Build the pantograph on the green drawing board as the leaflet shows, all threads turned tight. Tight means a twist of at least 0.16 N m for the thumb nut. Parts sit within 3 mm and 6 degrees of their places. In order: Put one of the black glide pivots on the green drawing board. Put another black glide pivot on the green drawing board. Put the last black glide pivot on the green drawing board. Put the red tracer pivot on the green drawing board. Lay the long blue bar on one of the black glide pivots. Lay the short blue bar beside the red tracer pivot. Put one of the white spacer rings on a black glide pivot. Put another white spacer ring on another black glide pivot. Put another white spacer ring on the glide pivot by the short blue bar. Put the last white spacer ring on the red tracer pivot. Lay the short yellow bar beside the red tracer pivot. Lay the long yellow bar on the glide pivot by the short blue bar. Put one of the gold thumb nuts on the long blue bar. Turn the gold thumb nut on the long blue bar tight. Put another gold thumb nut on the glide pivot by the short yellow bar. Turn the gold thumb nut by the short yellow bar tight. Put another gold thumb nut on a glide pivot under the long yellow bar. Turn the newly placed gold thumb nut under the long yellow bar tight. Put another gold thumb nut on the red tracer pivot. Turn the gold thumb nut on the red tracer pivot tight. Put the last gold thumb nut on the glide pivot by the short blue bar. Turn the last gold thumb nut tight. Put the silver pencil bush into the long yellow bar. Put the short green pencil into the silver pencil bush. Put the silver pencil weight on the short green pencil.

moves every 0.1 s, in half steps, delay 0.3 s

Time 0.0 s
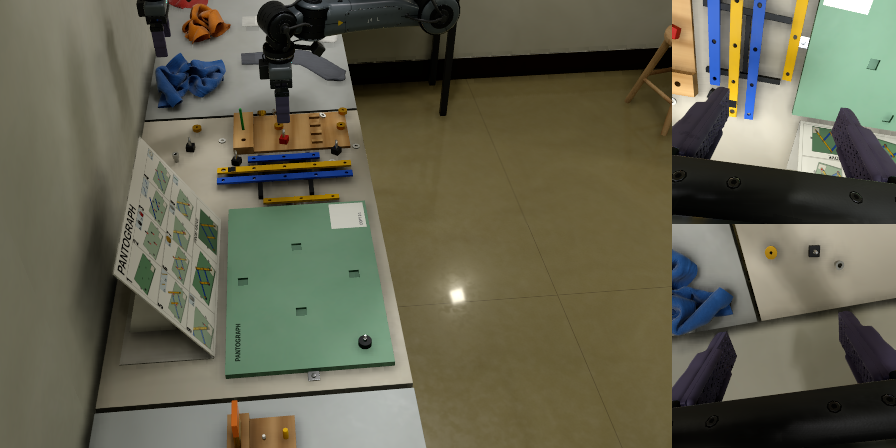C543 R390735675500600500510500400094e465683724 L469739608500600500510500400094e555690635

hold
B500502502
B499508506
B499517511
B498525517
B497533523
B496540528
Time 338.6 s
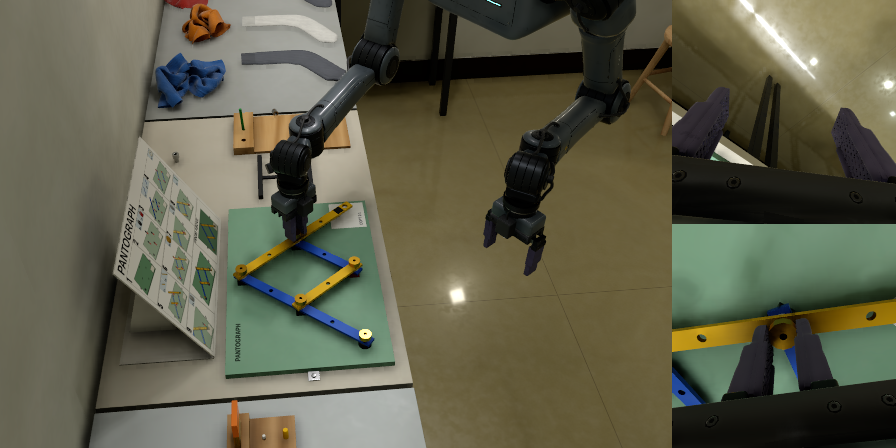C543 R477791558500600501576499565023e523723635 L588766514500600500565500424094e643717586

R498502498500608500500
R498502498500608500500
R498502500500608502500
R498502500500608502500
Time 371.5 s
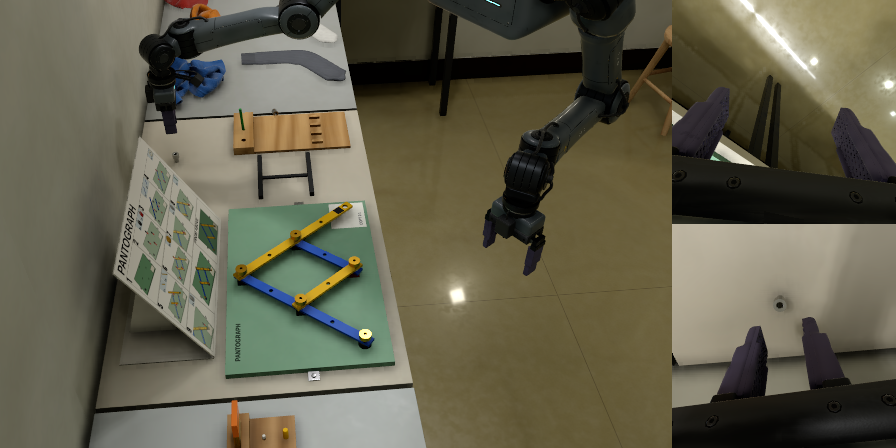C543 R393776644500600500520500402034e478702656 L588766514500600500565500424094e643717586

R500502500
R500510500e500510500 L500510500e500510500
R500526500e500526500 L500526500e500526500
R500540500e500538500 L500540500e500538500
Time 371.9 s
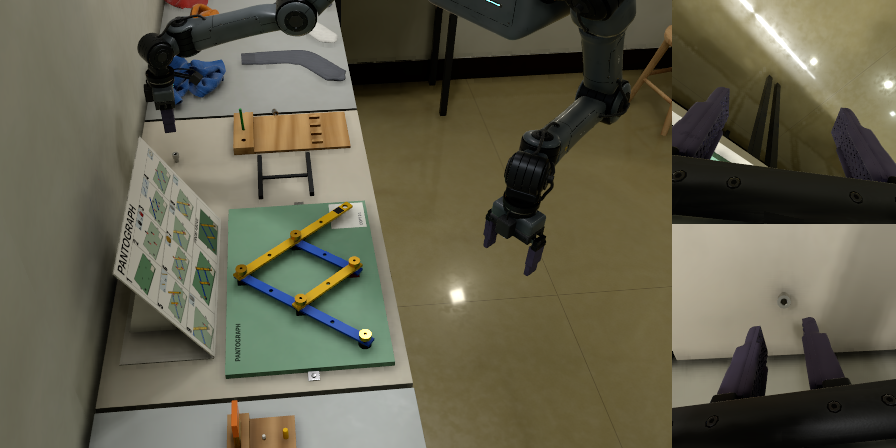C543 R392777645500600500522500402034e477701656 L588766514500600500565500424094e643717586

R500548500e498538500 L500548500e498540502
R500548500e498536502 L500548500e498540502
R500542500e500540502 L500542500e500540502
R500532500e502542500 L500532500e502540500
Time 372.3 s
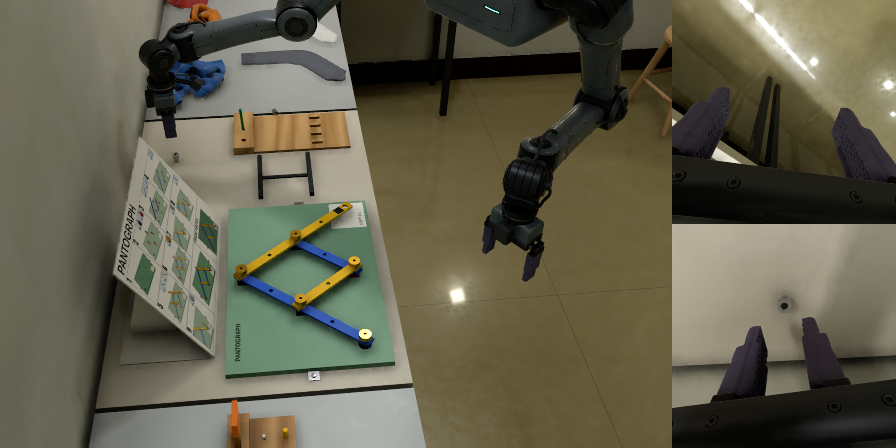C543 R392782645500600500522500402034e477706656 L588772514500600500565500424094e643722586

R500518500e504536500 L500520500e504532498
L500506500
hold
hold
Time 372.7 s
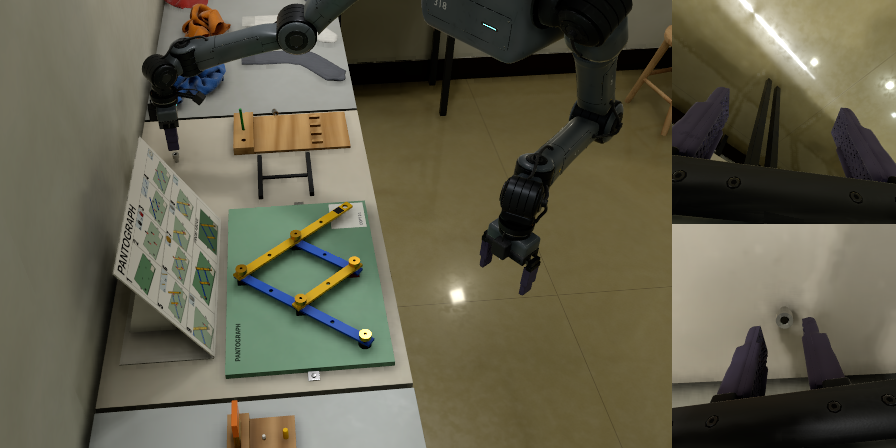C543 R392792645500600500522500402034e477715657 L588781514500600500565500424094e642731586

R500502500
R500502500500498500494
R500514500
R502534500
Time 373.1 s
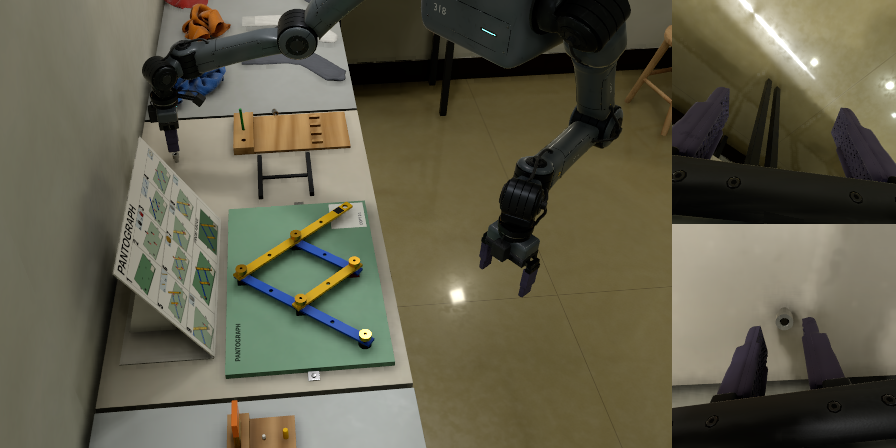C543 R392792645500600500522500402034e477717656 L588782514500600500565500424094e643732586

R502542500
R500534500
R498520500
hold
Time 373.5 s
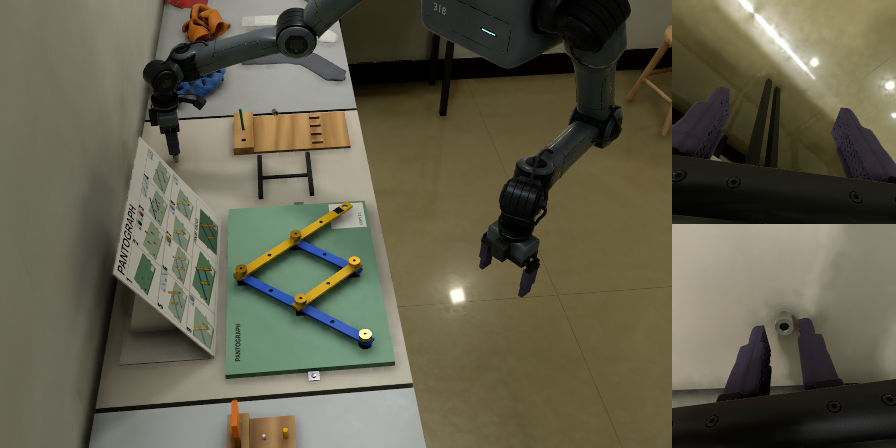C543 R392796645500600500523500403028e476716657 L588782514500600500565500424094e643732586

hold
R502500500
hold
R500500500500500500472
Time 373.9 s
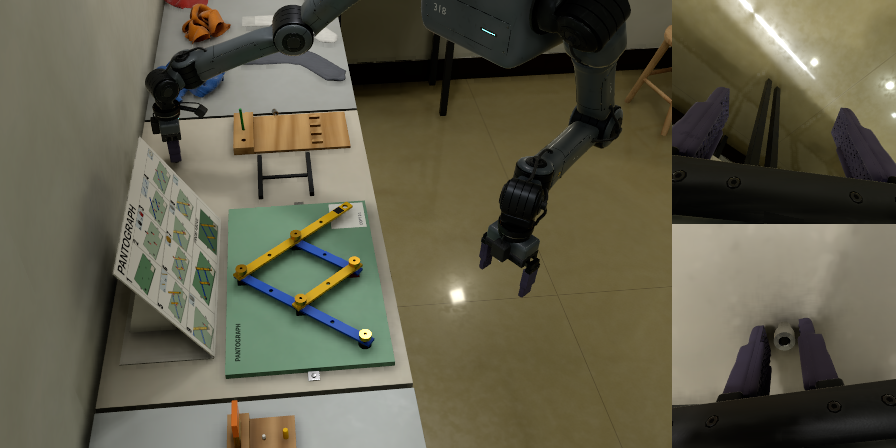C543 R392801645500600500523500403028e474714656 L588782514500600500565500424094e643732586

hold
hold
hold
hold
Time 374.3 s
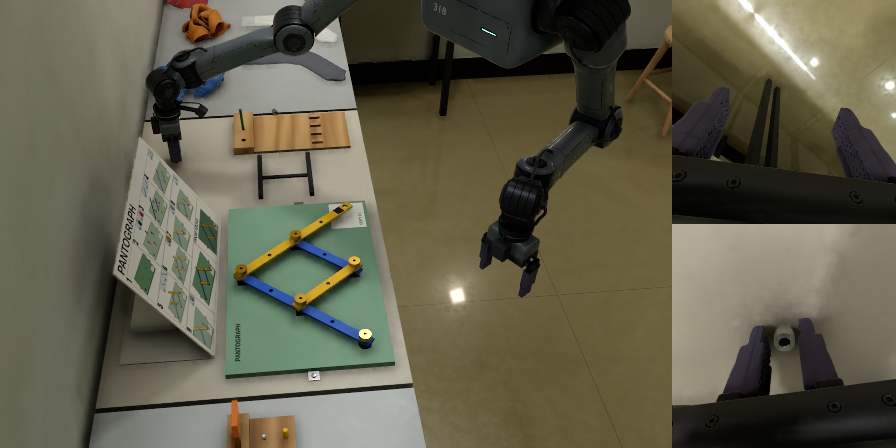C543 R392801645500600500523500403028e474715656 L588782514500600500565500424094e643732586

hold
hold
R502486498
R506462497500502500500
R525446487498506500500
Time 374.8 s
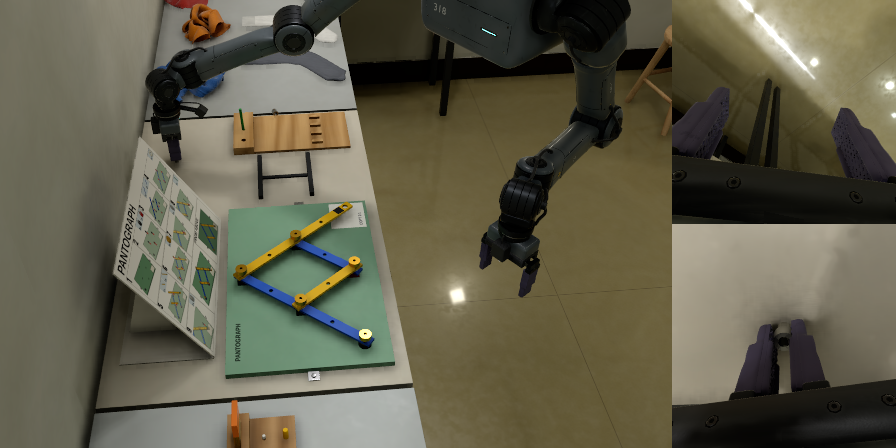C543 R392801645500600500523500403015e474714656 L588782514500600500565500424094e643732586

R549440472496512502500
R572454459496518502500
R585476451496520502500
R588490447494522503500
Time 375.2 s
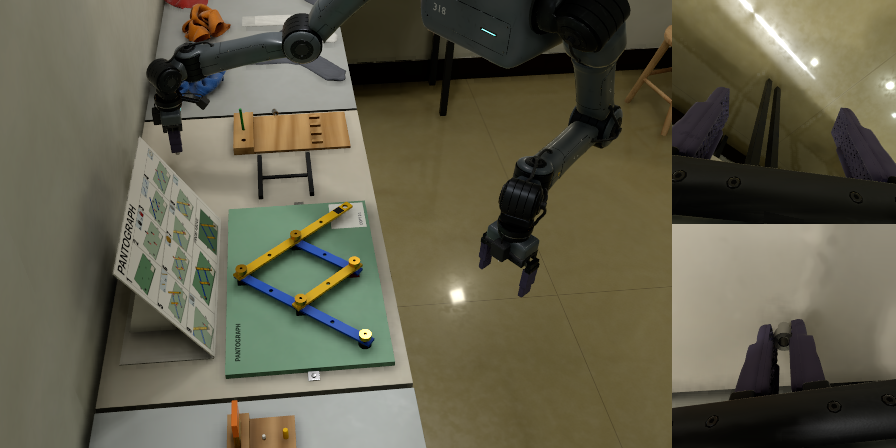C543 R396791643499600499520499402015e480720656 L588782514500600500565500424094e643732586

R588496443494524503500
R585500439494522503500
R585502437494522503500
R585502437492522503500
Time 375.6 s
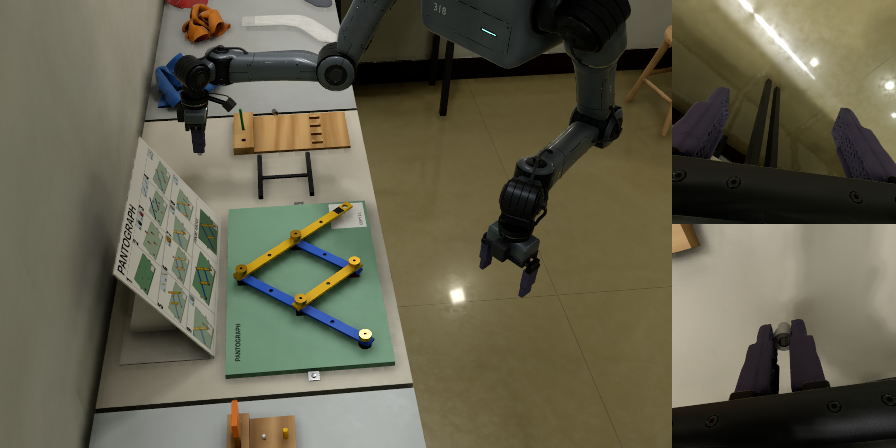C543 R414786632495600495504496400015e500733646 L588782514500600500565500424094e643732586

R585500439492522503500
R585500439492522503500
R584502442492522503500
R586502443492522501500
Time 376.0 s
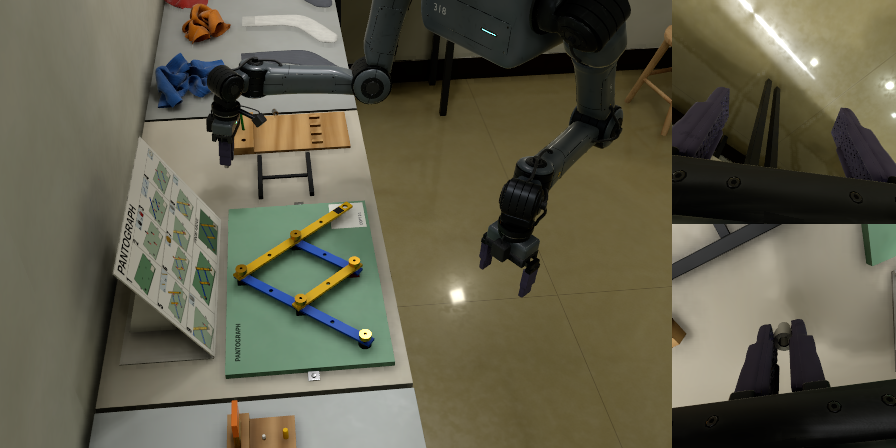C543 R433786618491599492487491401015e521739641 L588782514500600500565500424094e643732586

R586500445492520501500
R588500447490520501500
R589500451490522503500
R591500455490522503500
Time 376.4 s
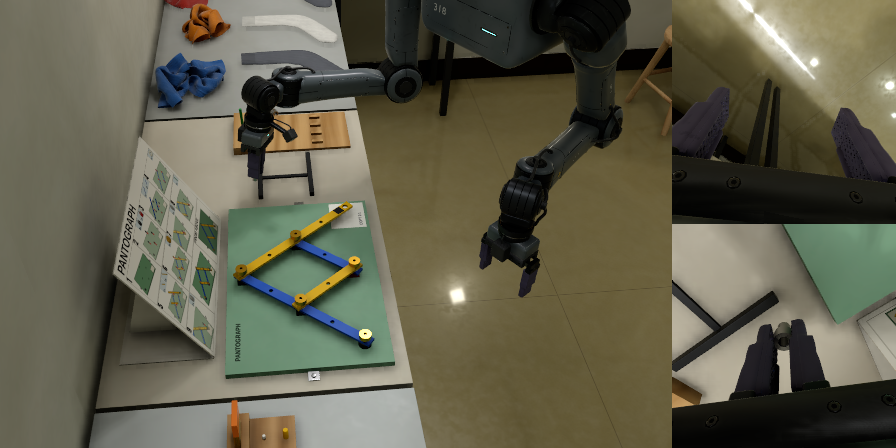C543 R453786605487599488470485406015e539741644 L588782514500600500565500424094e643732586

R592500461490520501500
R594500464490520501500
R597500468490522501500
R598500478490520499500
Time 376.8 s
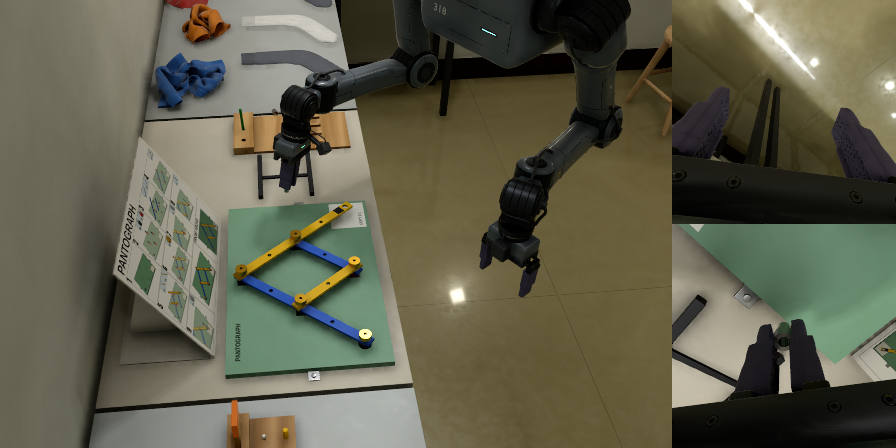C543 R473786595483597484455478413015e549740660 L588782514500600500565500424094e643733586

R595498484490518499500
R583500490492516499500
R558502497496512500500
R534502500498506500500
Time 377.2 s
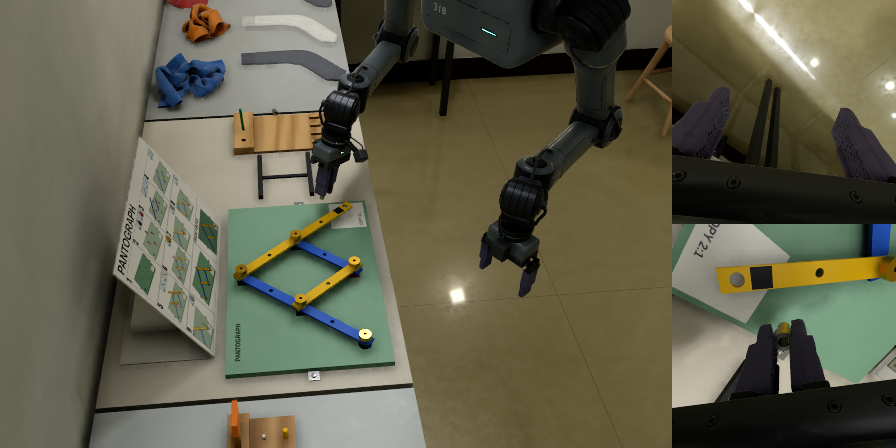C543 R495785589480596480442472424015e540736682 L588782514500600500565500424094e643733586

R512500501498502500500
R504500500
hold
hold
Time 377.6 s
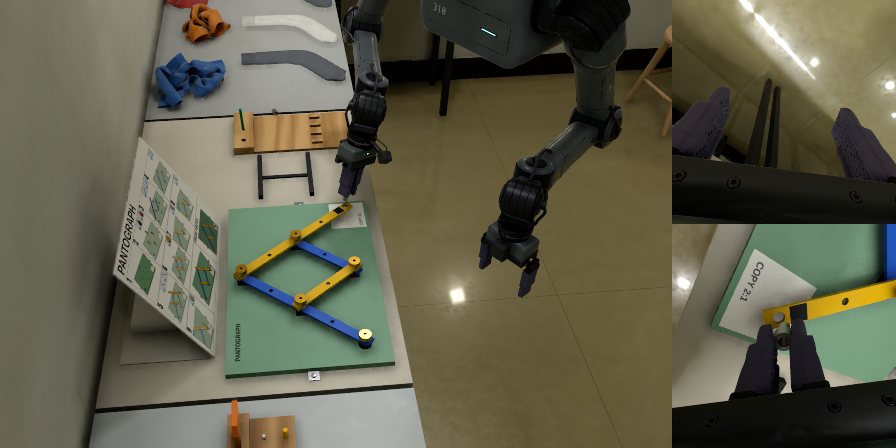C543 R507786588478595478436469429015e518730690 L588782514500600500565500424094e643732586

hold
R498502500
R496514497
R493524495e505504493
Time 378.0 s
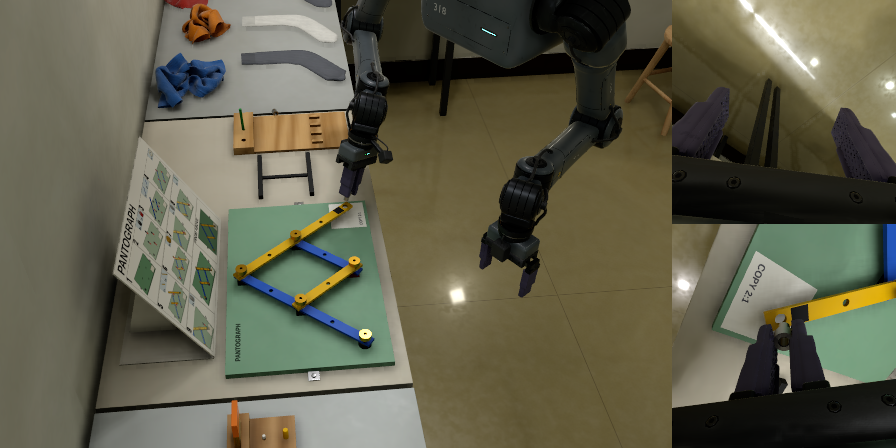C543 R507786588478595478436469430015e517730690 L588782514500600500565500424094e643732586

R495522495500500500500e502502496
R498514498e500502498
R500508502502500498500e508504499
R502504502503500496500e528508495
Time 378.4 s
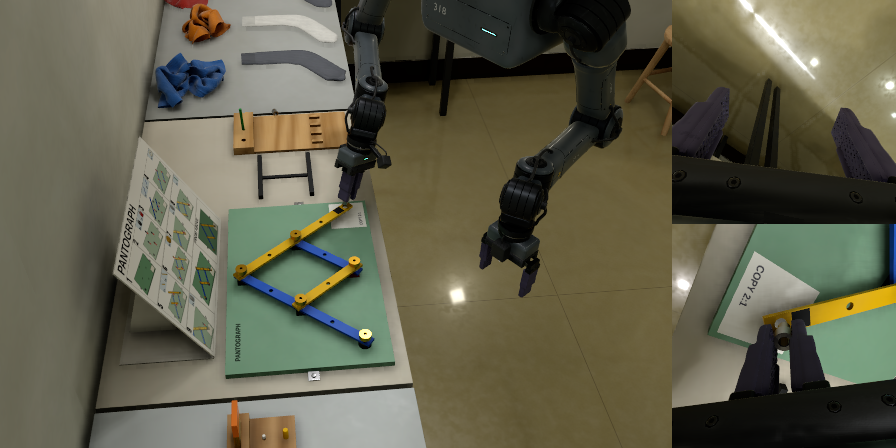C543 R506789587478595478436469429015e518730690 L588782514500600500565500424094e643732586

R500500498509500491500
R500500496516500484500
R500502498520500481500
R496504498520500481500
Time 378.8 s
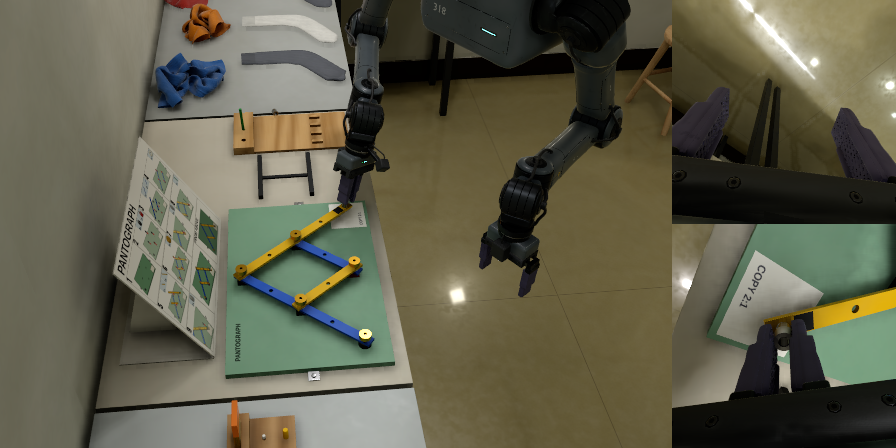C543 R506791587480596481436472429015e521731689 L588782514500600500565500424094e643732586

R494504499518500482500
R496504498516500484500
R500502498
hold
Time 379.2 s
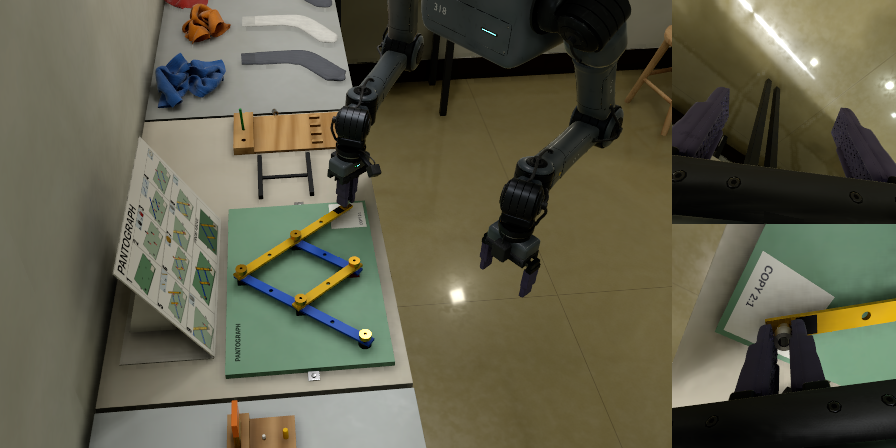C543 R506792587494600494433492426015e543738675 L588782514500600500565500424094e643732586

hold
hold
R502508498
R502514498
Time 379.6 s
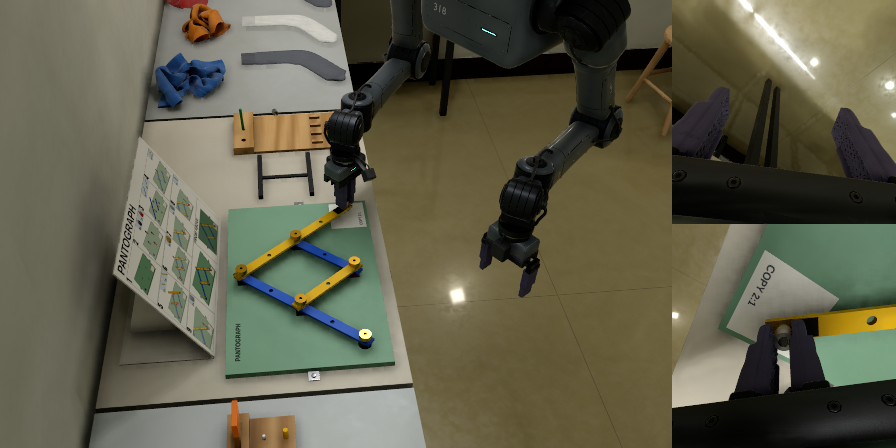C543 R505792587500600500433500426015e546739668 L588782514500600500565500424094e643732586

R500510500
hold
hold
hold
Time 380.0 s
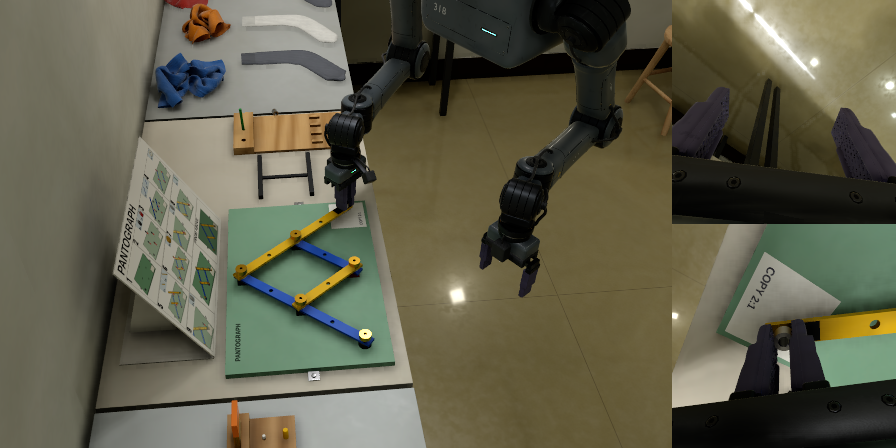C543 R506794587500600500433500426015e546739668 L588782514500600500565500424094e643732586

R500500500502500500510
hold
hold
hold
hold
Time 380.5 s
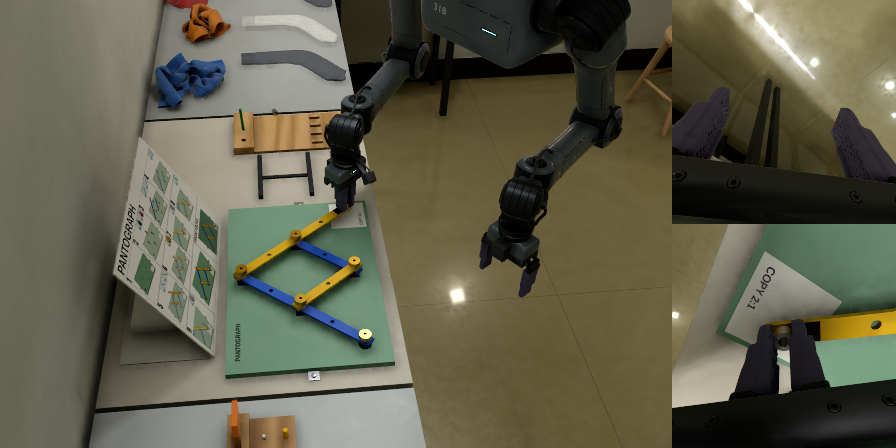C543 R506794587500600501433500426015e545739668 L588782514500600500565500424094e643732586

hold
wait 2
R500494500 L500496500
R500482500e504482500 L500482500e500482500
R500466500e504464500 L500466500e500464502
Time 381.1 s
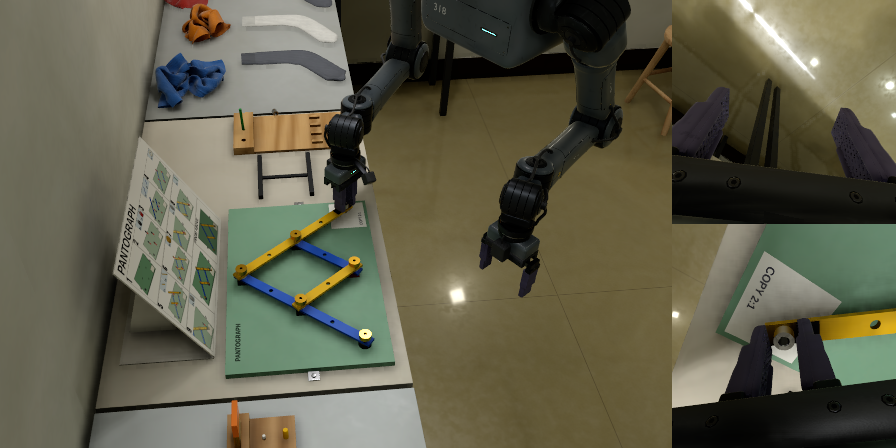C543 R506794587500600501433500426025e545739668 L588782514500600500565500424094e643732586

R500458498e502456500 L500458500e500456500
R500464500e500460502 L500462500e500460500
R500474500e500470502 L500474500e498470500
Re500488502
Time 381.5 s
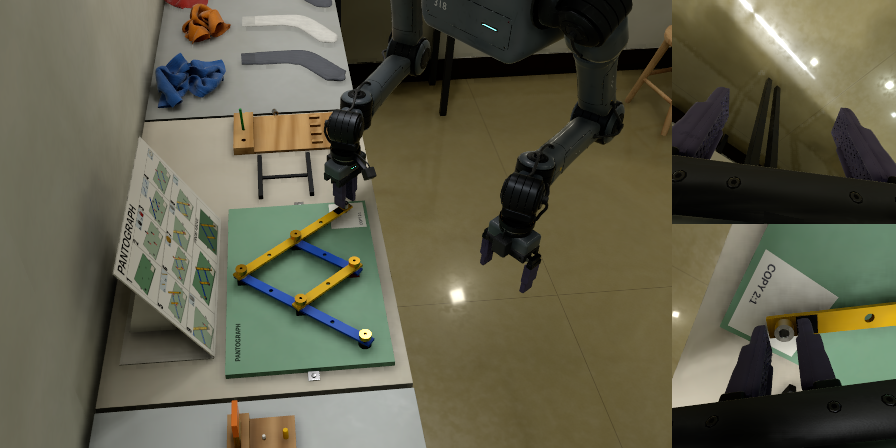C543 R506790587500600501433500426025e546735667 L588777514500600500565500424094e643729586

hold
hold
hold
hold
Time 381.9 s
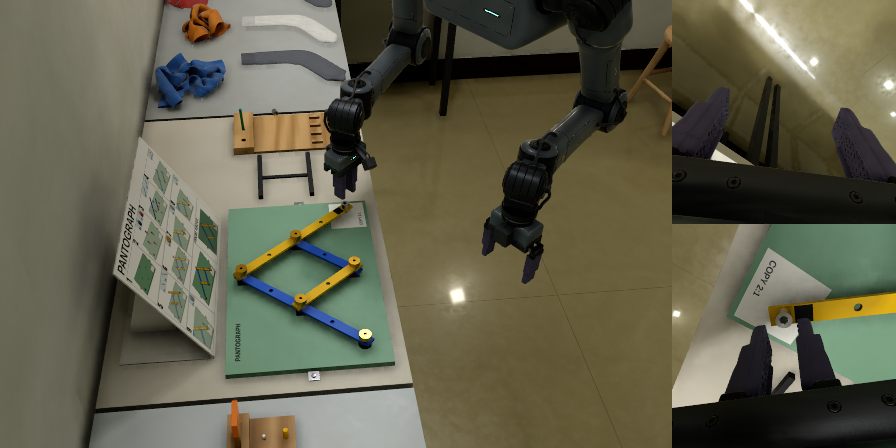C543 R505784587500600501433500426025e546729667 L588772514500600500565500424094e643722586

R489482509
R475464523
R455466542
R437478560
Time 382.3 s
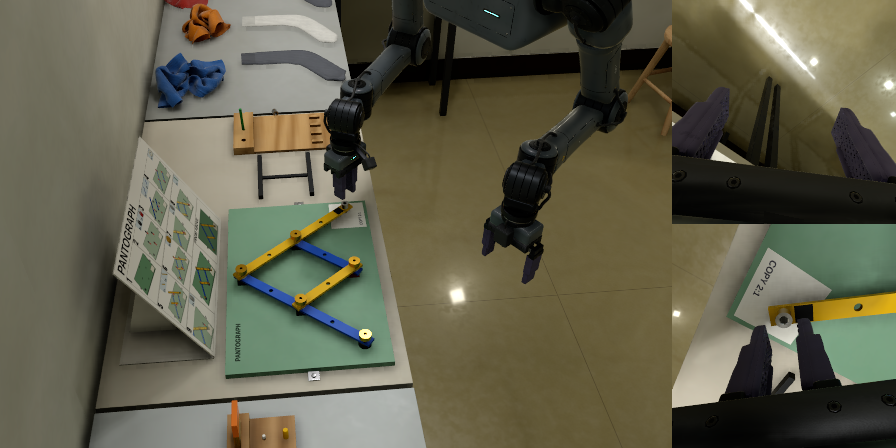C543 R505783587500600501433500426025e546729667 L588772514500600500565500424094e643722586

R428486569500498500500
R426494571
R428498573
R429498575
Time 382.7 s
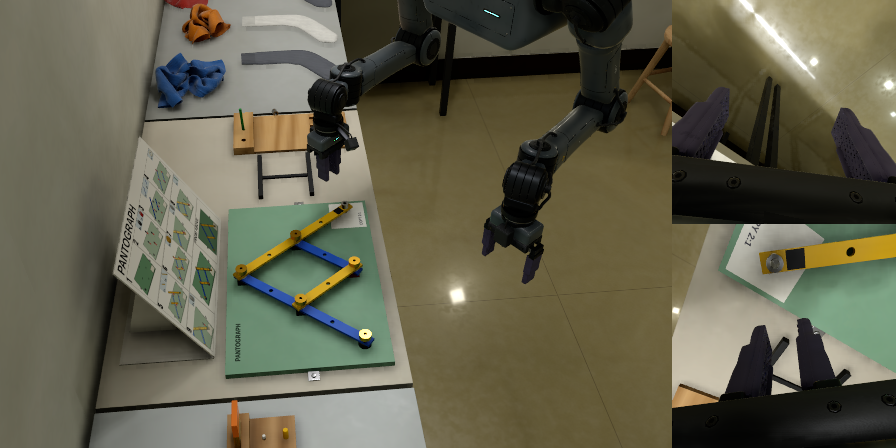C543 R494777598500600500433500426025e551729667 L588772514500600500565500424094e643722586

R429500577500498500500
R429500577
R429500577
R431500579502498502500
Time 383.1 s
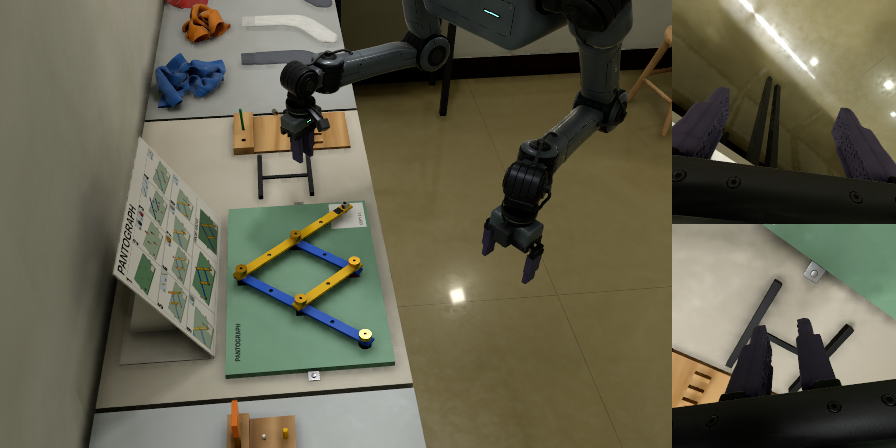C543 R478776614500600500434500425025e556728660 L588772514500600500565500424094e643722586

R433498581
R435498582
R435500582500498502500
R436500584
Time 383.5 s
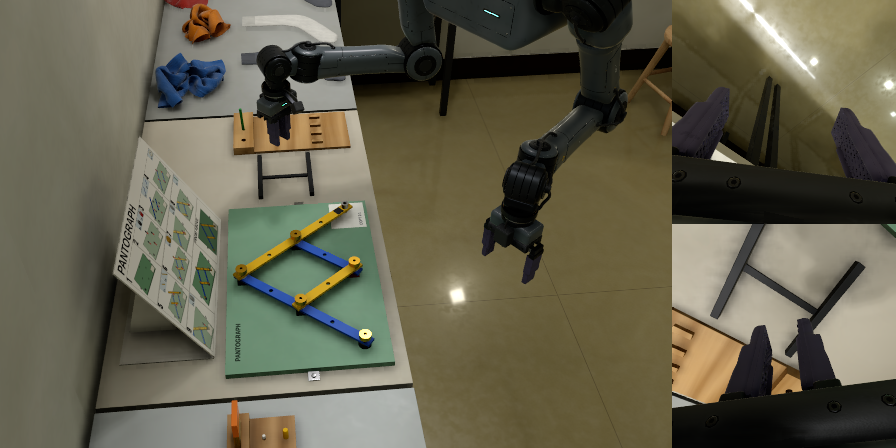C543 R463777632501600500435500424025e551730652 L588772514500600500565500424094e643722586

R438500586
R442498586502498500500
R444500585
R449500581
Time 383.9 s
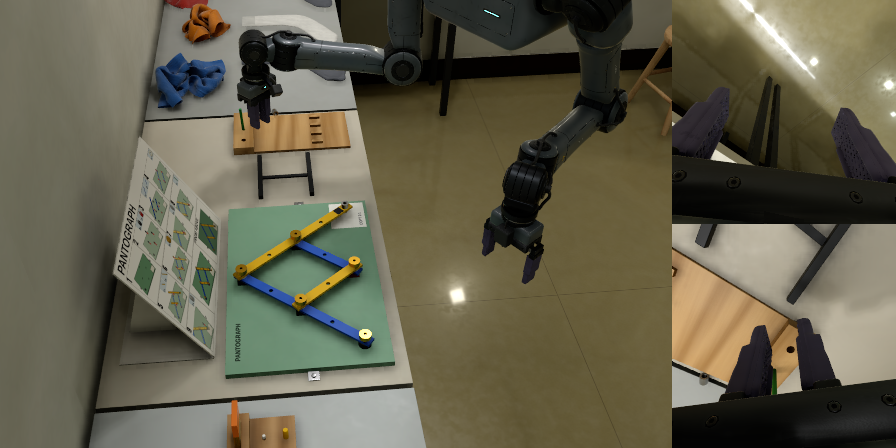C543 R449777651500600499435500424025e540731649 L588772514500600500565500424094e643722586

R462502565
R473504546500498502500
R487504522
R497502506
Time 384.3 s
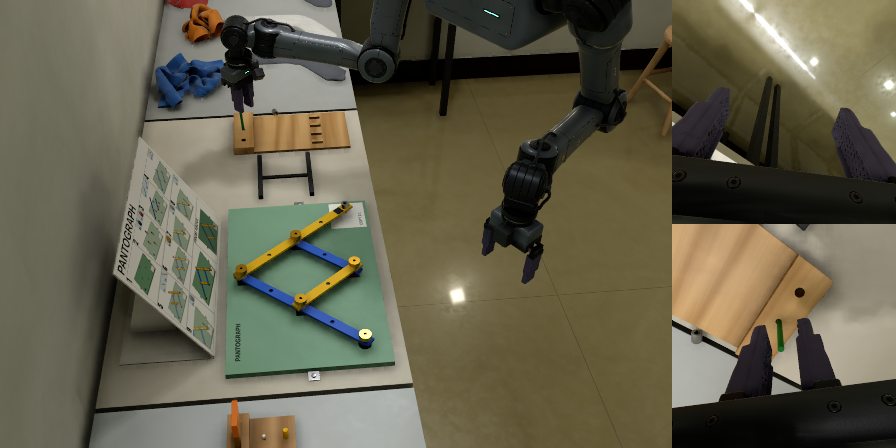C543 R437777669500600500436500423025e526731651 L588772514500600500565500424094e643722586

hold
hold
hold
R500520502502500500492
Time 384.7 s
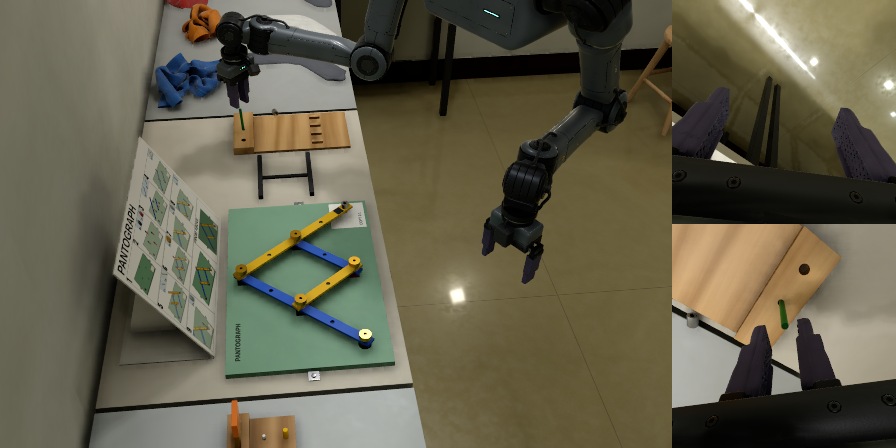C543 R435777673500600500437500423025e522730653 L588772514500600500565500424094e643722586

R502542502
R502548502
R500544500
R498536500
R500526500
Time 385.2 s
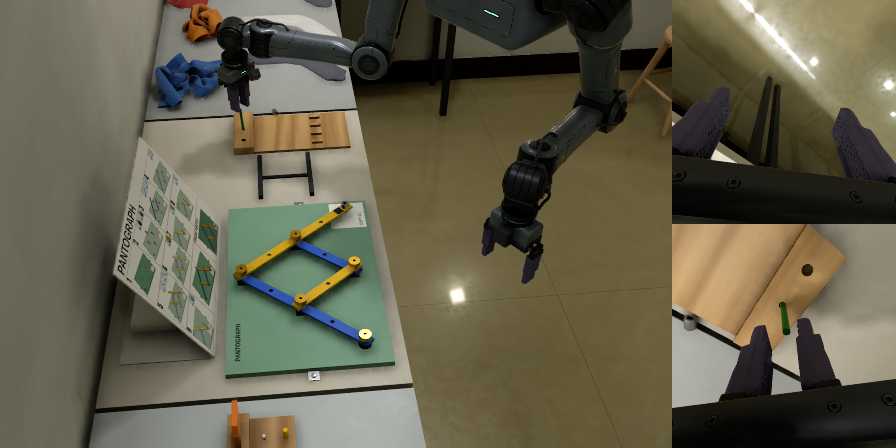C543 R435782674500600501437501423025e523730654 L588772514500600500565500424094e643722586

R502514500
hold
R500502500
hold
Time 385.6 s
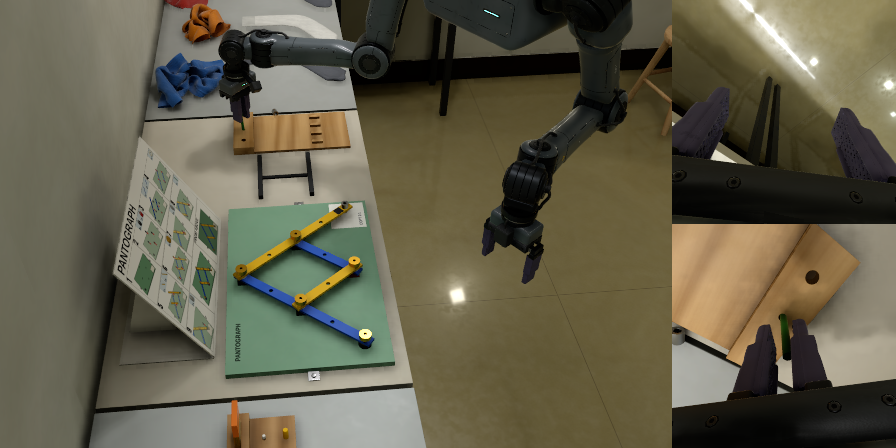C543 R435790674500600501437500423017e523730655 L588772514500600500565500424094e643722586

R500500500500500500482
hold
hold
hold
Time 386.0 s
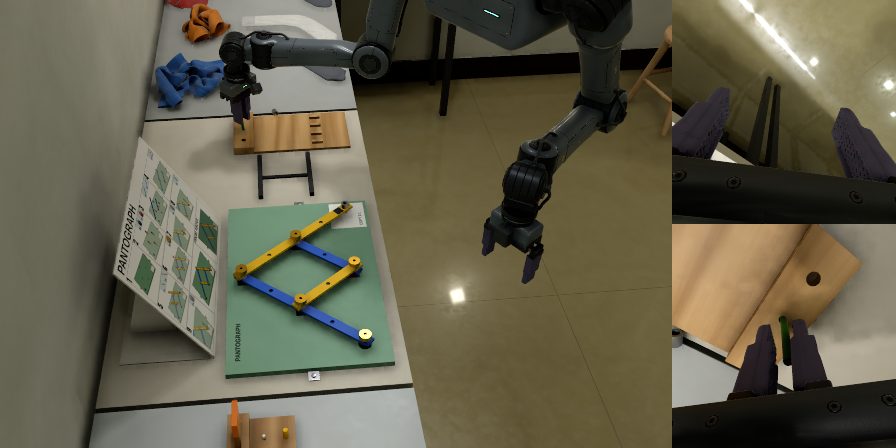C543 R435791674500600501437500423017e523730655 L588772514500600500565500424094e643722586

hold
hold
R500496500
R500474500
R501450494
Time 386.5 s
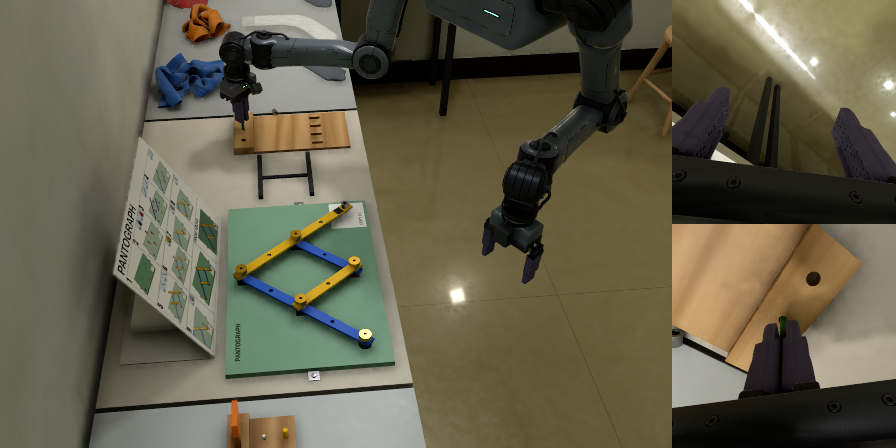C543 R435791674500600501437500423006e523730655 L588772514500600500565500424094e643722586

R509434477
R523432455e517502472
R536448431e530504468
R542470416498500498500e541504475
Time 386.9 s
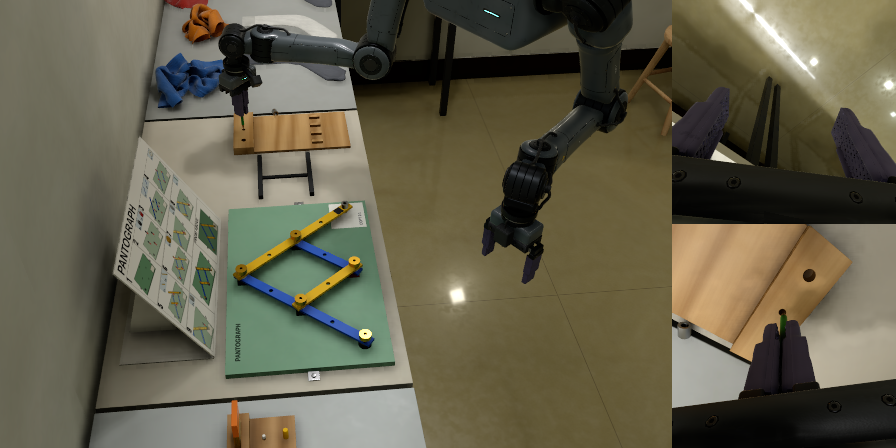C543 R435783672500600501437500423006e524730654 L588772514500600500565500424094e643722586

R545486408e546502484
R545496406e545500490
R545500408
R547500408
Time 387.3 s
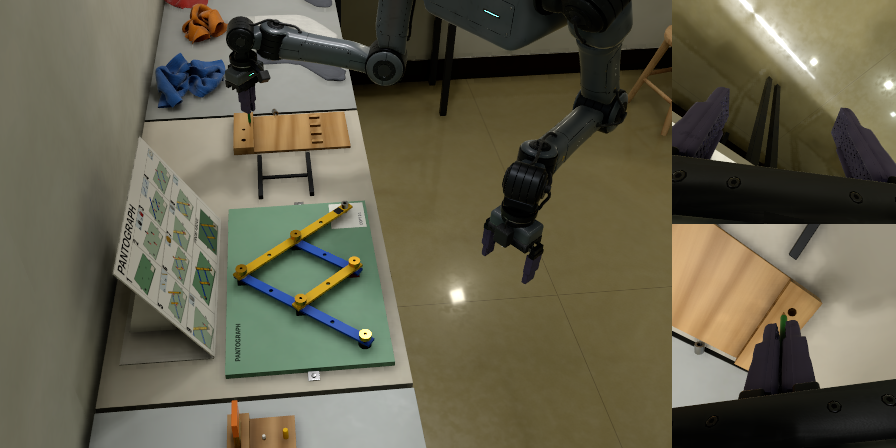C543 R443773657500600500437500423006e531731649 L588772514500600500565500424094e643723586

R549500409
R552502411
R554502411498500498500
R556500413
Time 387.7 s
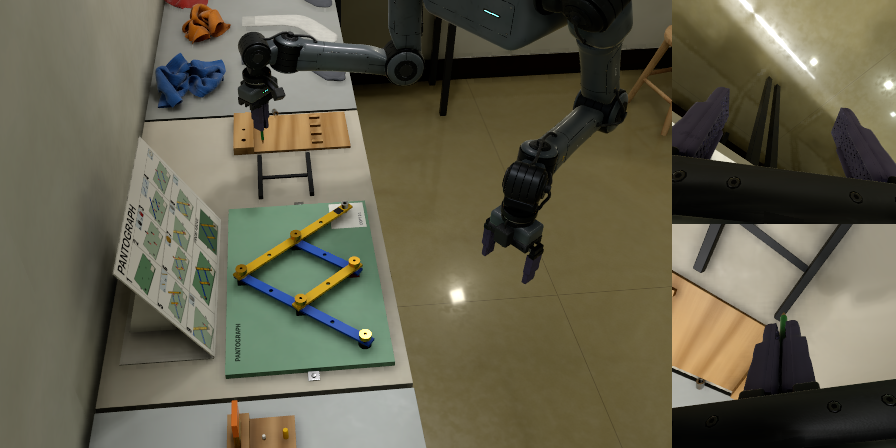C543 R454773636500600500437500423006e541731649 L588772514500600500565500424094e643722586

R558500416
R563500418
R567500423e514498512
R572500427
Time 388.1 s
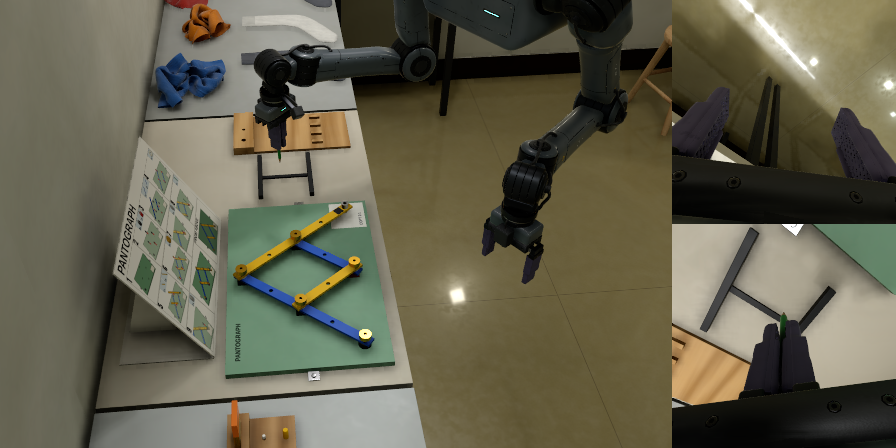C543 R466773616500600500437500423006e547730652 L588772514500600500565500424094e643722586

R576500432
R581500440
R584500447498500498500
R584502458
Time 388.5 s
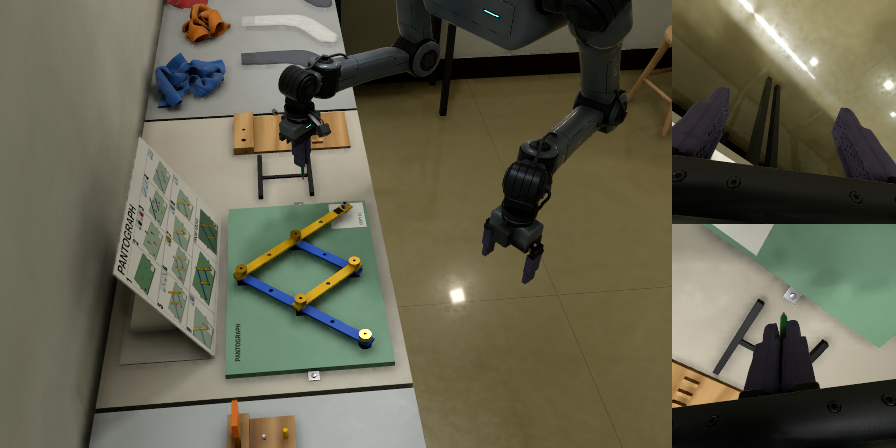C543 R482773599500600500437500423006e550730657 L588772514500600500565500424094e643723586

R569502471
R548500482
R525500491
hold
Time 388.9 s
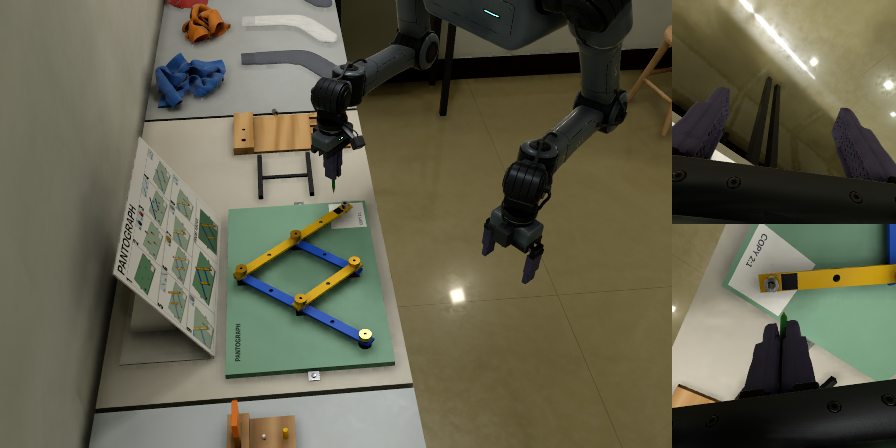C543 R501773588501600499437500423006e550730663 L588772514500600500565500424094e643723586

R500500500
hold
hold
R500518502
